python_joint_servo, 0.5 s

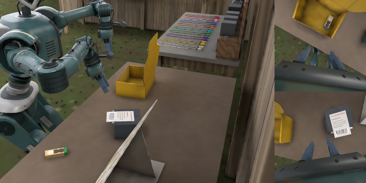R joints 96 55 -90 138 74 -87 82, 378 -175 161, 37 2 -93, 1 -100 -1, 43. L joints 99 38 -81 119 99 -98 79, 378 110 218, 8 -1 -100, -6 -100 1, 66. Torso joints 354. Base. Camera 482 -1316 747, 3 88 -47, 100 -2 1
right.servo_j([1.670, 0.966, -1.569, 2.407, 1.292, -1.520, 1.439])
right.gripper.move(0.043)
left.servo_j([1.726, 0.659, -1.408, 2.072, 1.724, -1.710, 1.372])
left.gripper.move(0.066)
torso.move(0.354)
base.move(0.000, 0.000, 0.000)

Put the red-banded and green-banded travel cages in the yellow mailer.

right.servo_j([1.670, 0.967, -1.569, 2.407, 1.292, -1.520, 1.439])
base.move(-0.048, -0.088, 0.059)
